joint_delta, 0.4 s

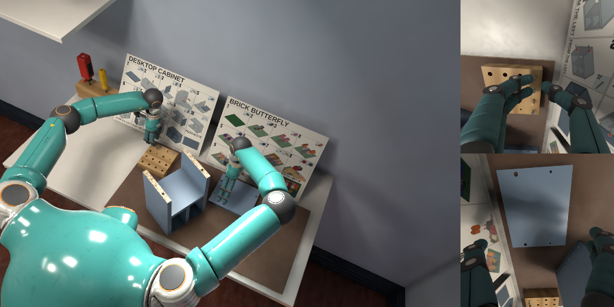R joints 103 55 -100 84 -76 69 47, 540 -204 97, 0 0 -100, -100 1 0, 126, tips 0 -88 138, 12 86 139, -12 85 140. L joints 89 40 -72 62 -93 85 41, 592 157 85, -1 0 -100, 100 0 -1, 12, tips 0 15 145, 12 -14 146, -12 -14 146. Torso joints 469. Base. Camera -187 -340 1284, 58 13 -80, 39 -91 13

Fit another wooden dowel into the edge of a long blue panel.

R500499500499501502501500t500501500i500499500m500500500 L496497498502497495504501t500500500i500500500m500500500 B500500500
